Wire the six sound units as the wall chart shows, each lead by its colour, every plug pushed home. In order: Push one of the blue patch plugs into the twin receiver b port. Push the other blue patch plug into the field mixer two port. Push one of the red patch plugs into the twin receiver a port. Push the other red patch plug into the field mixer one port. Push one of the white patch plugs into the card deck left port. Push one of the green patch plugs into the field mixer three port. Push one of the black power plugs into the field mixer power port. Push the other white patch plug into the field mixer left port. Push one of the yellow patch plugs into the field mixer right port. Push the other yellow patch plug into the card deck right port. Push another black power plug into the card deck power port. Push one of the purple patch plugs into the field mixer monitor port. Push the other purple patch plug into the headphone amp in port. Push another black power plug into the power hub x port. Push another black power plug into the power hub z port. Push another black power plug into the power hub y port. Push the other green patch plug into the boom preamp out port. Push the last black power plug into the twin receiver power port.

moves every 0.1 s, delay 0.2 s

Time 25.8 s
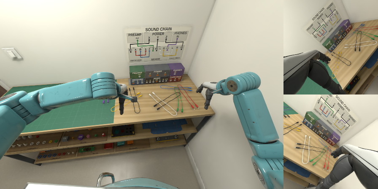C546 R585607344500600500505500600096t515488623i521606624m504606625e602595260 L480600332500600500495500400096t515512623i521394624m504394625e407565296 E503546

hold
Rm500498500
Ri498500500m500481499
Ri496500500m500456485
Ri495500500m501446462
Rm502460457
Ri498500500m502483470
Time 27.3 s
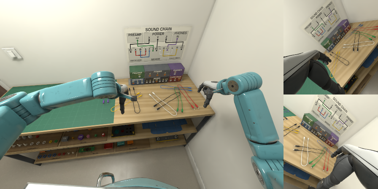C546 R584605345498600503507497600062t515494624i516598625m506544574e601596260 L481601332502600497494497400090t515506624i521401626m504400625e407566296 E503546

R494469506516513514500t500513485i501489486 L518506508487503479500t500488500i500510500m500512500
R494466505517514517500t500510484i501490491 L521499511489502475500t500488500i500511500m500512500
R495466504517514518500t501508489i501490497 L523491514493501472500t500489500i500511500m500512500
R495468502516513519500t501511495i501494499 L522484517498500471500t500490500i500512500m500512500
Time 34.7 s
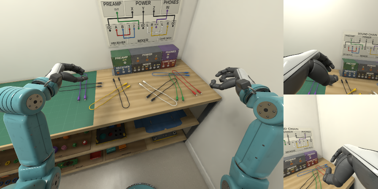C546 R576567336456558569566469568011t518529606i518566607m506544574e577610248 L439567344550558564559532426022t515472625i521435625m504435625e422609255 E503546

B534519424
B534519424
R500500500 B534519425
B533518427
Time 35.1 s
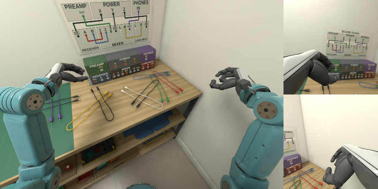C546 R576567336456558569566469568011t518529606i518566607m506544574e577610248 L439567344550558564559531426022t515472625i521435625m504435625e422609255 E503546

B531517431
B528516437
B525514444
B521512452
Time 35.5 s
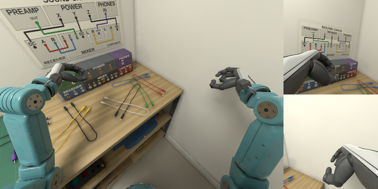C546 R576567336456558569566469568011t518529606i518566607m506544574e578610248 L439567344550558564559531426022t515472625i521435625m504435625e422609255 E503546

B517510462
B512507473
B507504483
hold
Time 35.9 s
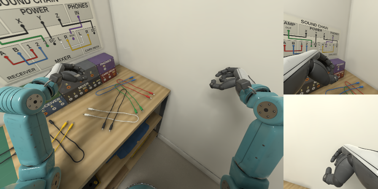C546 R576567336456558569566469568011t518529606i518566607m506544574e577610248 L439567344550558564559531426022t515472625i521435625m504435625e422609257 E503546

hold
hold
hold
hold
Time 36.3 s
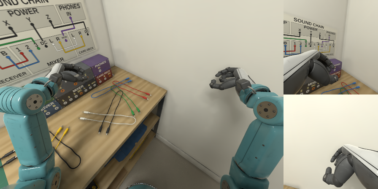C546 R576567336456558569566469568011t518529606i518566607m506544574e577610248 L439567344550558564559531426022t515472625i521435625m504435625e422609255 E503546

E503500
E522499
E551498
E578497
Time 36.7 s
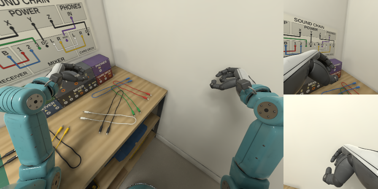C546 R576567336457558569567469568011t518529606i518566607m506544574e577610248 L439567344550558564559531426022t515472625i521435625m504435625e422609255 E503546

E588496
E575497
E547498
hold
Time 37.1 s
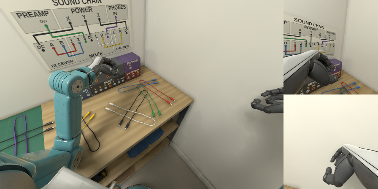C545 R606568307481558579585469543011t518529606i518566607m506544574e579610223 L479567358568558545532531411022t515472625i521435625m504435625e434609279 E521545

hold
hold
hold
hold
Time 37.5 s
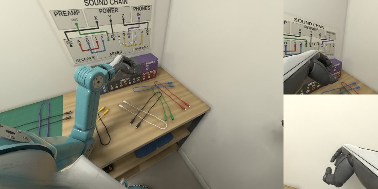C545 R615568294490558581589469533011t518529606i518566607m506544574e578610214 L493567359573558537522531408022t515472625i521435625m504435625e440609286 E528545

hold
B501499500
B509496501
B519492502
B521491501
B513494500
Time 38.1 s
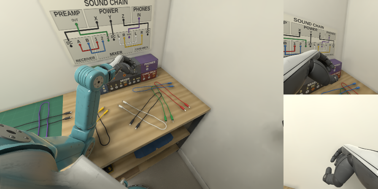C545 R615567294490558581589469533011t518529606i518566607m506544574e578610213 L494567360573557537522532408022t515472625i521435625m504435625e440609286 E528545

hold
hold
hold
hold
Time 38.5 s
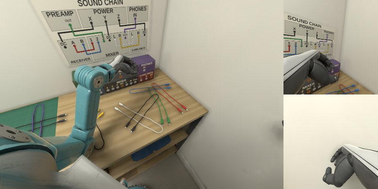C545 R615568294490558581589469533011t518529606i518565607m506544574e578610214 L494567360573558537522532408022t515472625i521435625m504435625e441609287 E528545

hold
hold
Li500498501
Lt500507501i499490502m500506496
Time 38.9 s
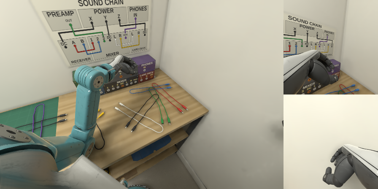C545 R615568294490558581589469533011t518529606i518565607m506544574e578610214 L494567360573558537521531408022t515472625i521435625m504435625e440609287 E528545

Lt500521502i497477502m501518481
Lt500532500i495467499m501519465
Lt500532497i495471496m501511461
Li498483496m501504472
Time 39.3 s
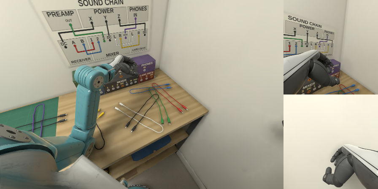C545 R615568294490558581589469533011t518529606i518565607m506544574e578610214 L494567360573558537521531408037t515486627i520417628m505449612e440609287 E528545

Li498494498m501502489
Lm500501494
hold
Lm500500497e494499502
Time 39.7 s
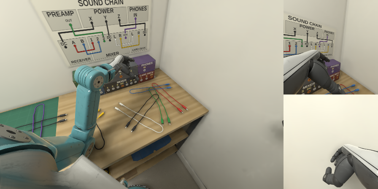C545 R615568294490558581589469533011t518529606i518565607m506544574e578610213 L494567360573558537521531408071t515511623i516395624m506457578e440609287 E528545

Le480495505
Le468490508
Le464486510
Le464484510
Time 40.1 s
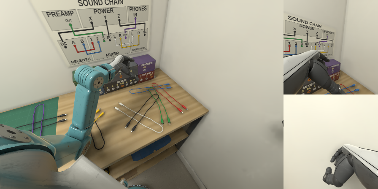C545 R615568294490558581589469533011t518529606i518565607m506544574e578610214 L494567359573558537522532408071t515512623i515394624m506457574e437608288 E528545

Le466482510
Le467479510
Le475482508
hold
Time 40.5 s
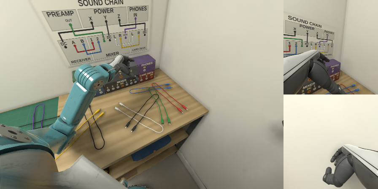C545 R615568294490558581589469533011t518529606i518565607m506544574e578610213 L494567360573558537522531408071t515512623i515394624m506457574e422601292 E528545

hold
hold
hold
L506503504499500501500t500491501i500505501
L513507508497500501500t500485501i500511501
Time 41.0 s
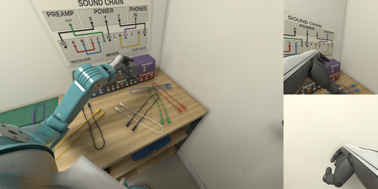C545 R615568294490558581589469533011t518529606i518565607m506544574e578610213 L494567360573558537522531408071t515512623i515394624m506457574e415597294 E528545

L521513513495500502500t500486499i500512501
L527520518494500503500t500489494i500513495
L534527523492500504500t500489487i500513487
L540533526491499504500t501489484i501513483
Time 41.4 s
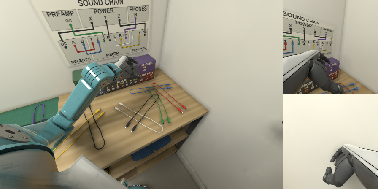C545 R615568294490558581589469533011t518529606i518565607m506544574e578610213 L499570363572561534521528406052t515498624i515405625m506457574e420597297 E528545

L543536528491499504500t501491488i501510488
L544537528491500504500t501489494i501510495e540496514
L543538528491500504500t501490498i501509499e539493514
L542539528492499504500t501491500i501505500e541491512
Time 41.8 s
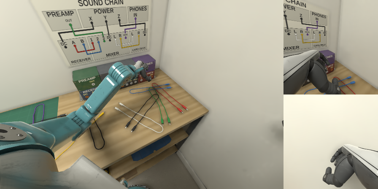C545 R615568294490558581589469533011t518529606i518565607m506544574e578610213 L515584373568569526520517404029t516484608i516423609m506457574e437598304 E528545

L541540527492499504500t501494500i501505500
L539540525493500504500t500499499i501506498m500500499
L532537521495500503500t499506500i500502500m501500500
L524531516496499502500t500501500m500500501
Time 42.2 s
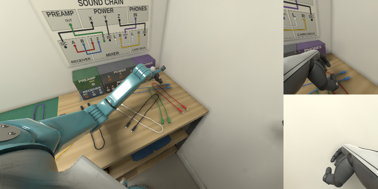C545 R615568294490558581589469533011t518529606i518565607m506544574e578610214 L534601385563576517520505402014t517473607i517432608m506457574e455594309 E528545

L515522509t501495499i501505499m500500499
L508515505t502484494i503514493m500500497
L503509502t500498500i499499500m500499500
L500504501i498494503m500500502
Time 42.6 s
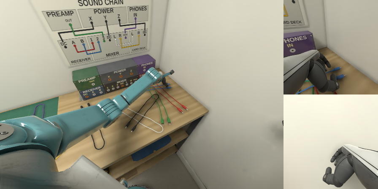C545 R615568294490558581589469533011t518529606i518565607m506544574e578610213 L544614391560579512520500402014t517475607i518434608m506457574e468588311 E528545

Lm500500502
Lt500503501
L500500500i500499500
hold
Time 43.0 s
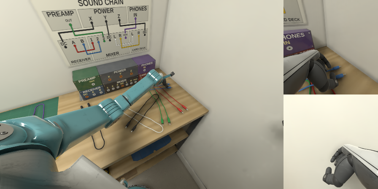C545 R615568294490558581589469533011t518529606i518565607m506544574e578610214 L545617392560579512520500402009t517470606i518436607m506456574e469588311 E528545

L501500500
L506501499
L513502498500501500500
L517507498500502500500
L518511498500502500500
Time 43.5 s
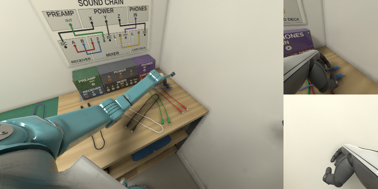C545 R615568294490558581589469533011t518529606i518565607m506544574e578610213 L547617392561579512520500402011t517472606i518434608m506457574e470588311 E528545

L512514498500502500500
L505514499
L500512500
L499511500
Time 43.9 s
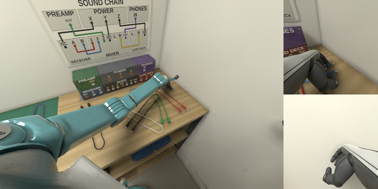C545 R615568294490558581589469533011t518529606i518565607m506544574e578610214 L553622391561579510517500401011t517472606i518434608m506457574e475585310 E528545

L499510500
L499508499
L499506500
L499504500
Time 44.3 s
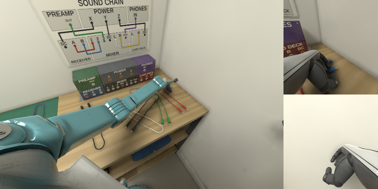C545 R615568294490558581589469533011t518529606i518565607m506544574e578610214 L553626391561579510517500401011t517472606i518434608m506457574e476586310 E528545

hold
hold
hold
Lt500495500i500505500
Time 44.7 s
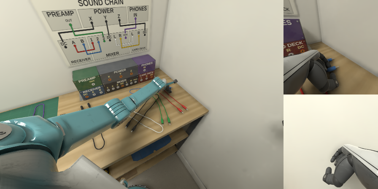C545 R615568294490558581589469533011t518529606i518565607m506544574e578610214 L553628391561579510517500401011t517472606i518434608m506456574e476586309 E528545

hold
Li500499500
Li500498500
Lt500499500
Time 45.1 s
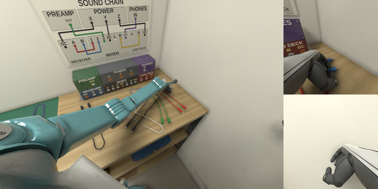C545 R615568294490558581589469533011t518529606i518565607m506544574e578610214 L553628391561579510517500401005t517468606i518438608m506457574e476586309 E528545

Lt500498500
Lt500497500
hold
hold
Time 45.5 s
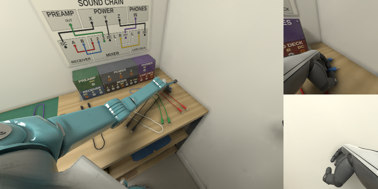C545 R615568294490558581589469533011t518529606i518565607m506544574e578610214 L553628391561579510517500401005t517466606i518436608m506457574e476586309 E528545

hold
Lt500499500
hold
Lt500501500
Lt501497497i501507497m500500499
Lt502487491i503516491m500500497
Lt503478484i505523485m500500497
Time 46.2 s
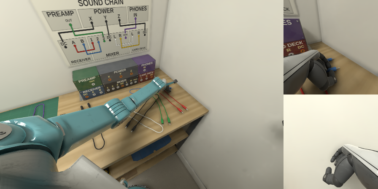C545 R615568294490558581589469533011t518529606i518565607m506544574e578610214 L553628391561579510517500401002t518463606i518436608m506457574e476586309 E528545

Lt502480487i504520488m500500497
Lt502483489i504518490m500500497
L500498500t502482488m500500497
L500495500t502482487i504517489m500500497
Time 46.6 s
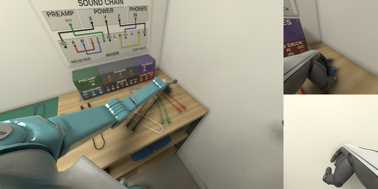C545 R615568294490558581589469533011t518529606i518565607m506544574e578610214 L553628391561579510517500401000t519462606i518439607m507457571e476586309 E528545

L500491500m500500497
L500488500
L500485500m500500497
L501483500
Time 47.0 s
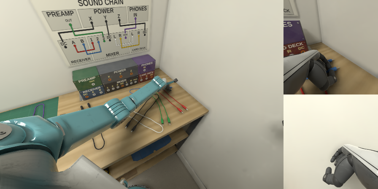C545 R615568294490558581589469533011t518529606i518565607m506544574e578610214 L553626391561579510517500401000t519462606i518440607m507456567e476586309 E528545

L501486500
L500493500m500499499
hold
hold
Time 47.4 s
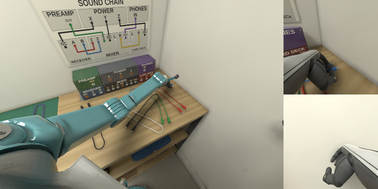C545 R615568294490558581589469533011t518529606i518565607m506544574e578610214 L553620391561579510517500401000t519462606i518440607m507456564e475586310 E528545

L498497499501502502500
L496495498502503504500
L493496498503505507500e491499505
L492497498505508511500
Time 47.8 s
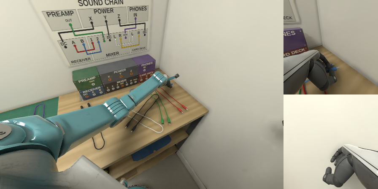C545 R615568294490558581589469533011t518529606i518565607m506544574e578610213 L552619391560579510516501401000t519462606i518440607m507456563e474586310 E528545

L490496497507511515500
L488496496507513517500
L486496495507514518500
L485497495507515519500
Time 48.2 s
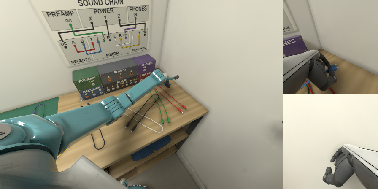C545 R615568294490558581589469533011t518529606i518565607m506544574e578610213 L548617389548587510504510401000t519462606i518440607m507456563e470585312 E528545

L484497495507515519500
L484498495507514519500
L484498494506514519500
L484498494505514519500
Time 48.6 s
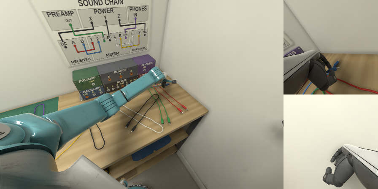C545 R615568294490558581589469533011t518529606i518565607m506544574e578610213 L541616388525596513479518404000t519462606i518440607m507456563e464584315 E528545

L483498494505515519500t502481486i504518488m500499499
L483498494505515520500
L483498494504514520500t502481485e488490508
L483499494503514519500
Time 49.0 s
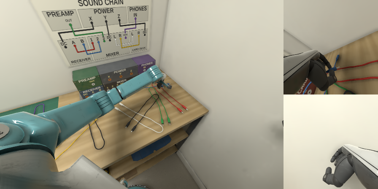C545 R615568294490558581589469533011t518529606i518565607m506544574e578610213 L533616385500598519453517413000t519462606i518440607m507455563e459582318 E528545

L483499495503515519500t502480484i504520486
L483500494503515519500t502479483
L483499494503515519500t503476482i505523484
L483499494502515519500
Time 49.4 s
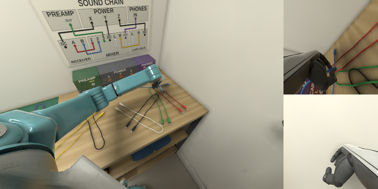C545 R615568294490558581589469533011t518529606i518565607m506544574e578610213 L525615383477593528432505427000t519462606i518440607m507455562e454579321 E528545

L483499494502515520500
L482500494501515520500
L482500494501515519500
L482500494500515519500
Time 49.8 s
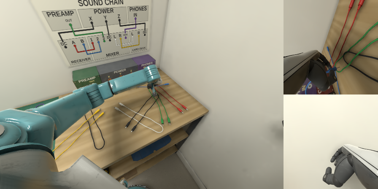C545 R615568294490558581589469533011t518529606i518565607m506544574e578610213 L517614381461584538420489442000t519462607i518440607m507455562e449576323 E528545

L482500494499515519500
L482500494499515519500
L482500494499515519500
L482500494498515519500
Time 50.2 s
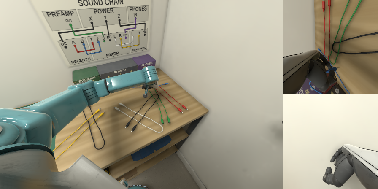C545 R615568294490558581589469533011t518529606i518565607m506544574e578610213 L508614379448568551415462463000t519462607i518440607m507455562e445573324 E528545

L482500494498515519500
L482501494498515519500
L481501494497515519500
L481501494496515519500
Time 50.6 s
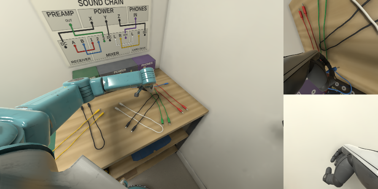C545 R615568294490558581589469533011t518529606i518565607m506544574e578610213 L500613377444553563423438483000t519462607i518440607m507455562e441570325 E528545

L481501494495515519500
L481501494495515519500e491490502
L481501494494515518500
L481501494493515518500
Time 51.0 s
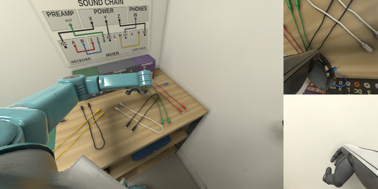C545 R615568294490558581589469533011t518529606i518565607m506544574e578610213 L492613374446541574442418503000t519462607i518440607m507455562e437567326 E528545

L481502494493515518500
L481501495493515518500
L480501494492515517500
L480501494491515517500
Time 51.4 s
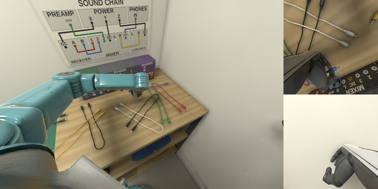C545 R615568294490558581589469533011t518529606i518565607m506544574e578610213 L484613372454534582470407521000t519462607i518440607m507455562e433564327 E528545

L480501495490515517500
L480501495490515517500
L480502495490515517500
L480502495489514516500
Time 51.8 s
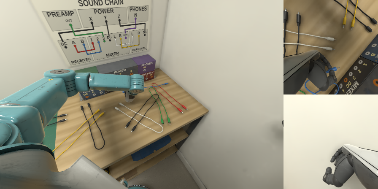C545 R615568294490558581589469533011t518529606i518565607m506544574e578610213 L475614370465535587501407537000t519462607i518440607m507455562e428561326 E528545

L481501496488514516500
L480501496488514516500
L480502496487514515500
L480502496486514515500
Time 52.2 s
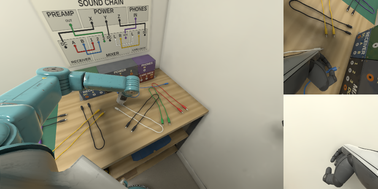C545 R615568294490558581589469533011t518529606i518565607m506544574e578610213 L467615368476542588532418548000t519462607i518440607m507455562e424559326 E528545

L480502496486513515500
L480502496485513514500t503475479i506524483
L479502497484513513500t503474478i506525482
L479502498484513513500t503473477i506526481
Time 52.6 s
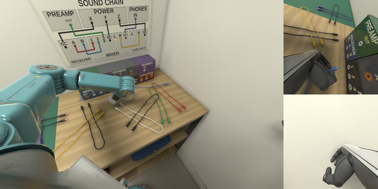C545 R615568294490558581589469533011t518529606i518565607m506544574e578610213 L459616366483554582559439552000t519462607i518440607m507455562e420556325 E528545

L480503499484513513500
L480503499484512512500
L482503500486509510500
L484504501489506507500
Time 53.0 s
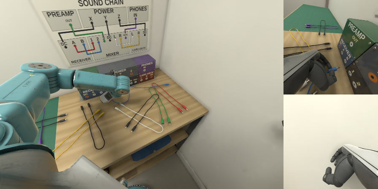C545 R615568294490558581589469533011t518529606i518565607m506544574e578610213 L450618365486570570579466550000t519462607i518440608m507455562e416554324 E528545

L485505503494504504500
L486505505
L491504505
L495503504
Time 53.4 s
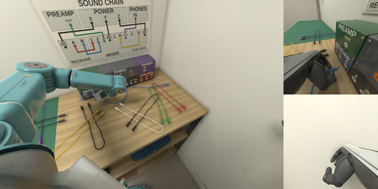C545 R615568294490558581589469533011t518529606i518565607m506544574e578610213 L443620364484578560587482546000t518462607i518440608m507455562e414553323 E528545

hold
hold
hold
hold
